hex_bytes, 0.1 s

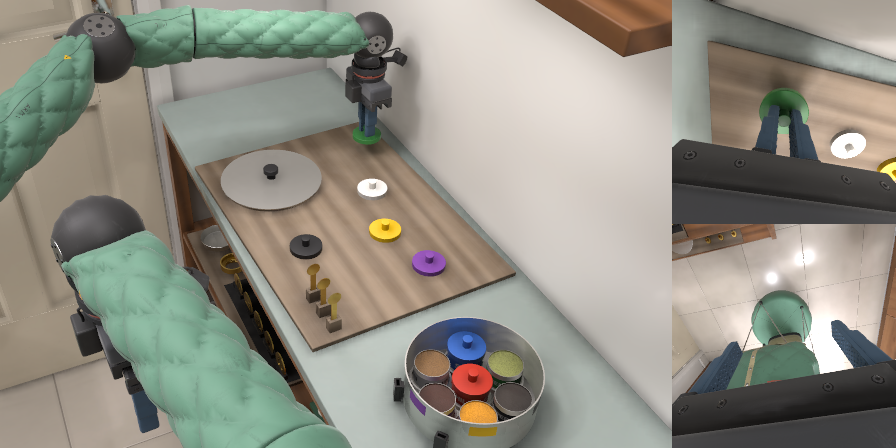R -224 714 588, 0 100 0, 45 0 -89, 110. L 71 907 1419, 0 100 0, 45 0 -89, 14. Base. Camera 975, 0 63 77, 100 -1 0

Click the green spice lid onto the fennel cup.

8008008008008008000007D78B072E800800800FFF800800800
